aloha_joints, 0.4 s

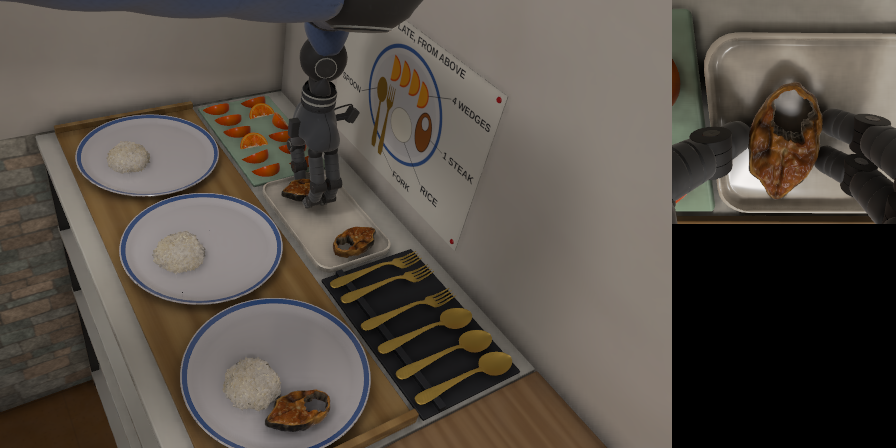R joints 87 45 -115 84 -63 0 -110, 813 -397 30, 0 0 -100, -50 -87 0, 47, tips 0 -35 176, 15 35 178, -15 34 178. Torso joints 858. Base. Camera -2 -874 771, 67 34 -66, 54 -84 12
[1.517, 0.780, -1.999, 1.468, -1.105, 0.001, -1.919, 0.31, 0.000, -0.035, 0.176, 0.015, 0.035, 0.178, -0.015, 0.034, 0.178, 0.858, 0.000, 0.000, 0.000]

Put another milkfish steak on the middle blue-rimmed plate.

[1.545, 0.794, -1.988, 1.495, -1.137, 0.008, -1.909, 0.21, 0.000, -0.026, 0.174, 0.015, 0.027, 0.176, -0.015, 0.026, 0.176, 0.858, 0.000, 0.000, 0.000]
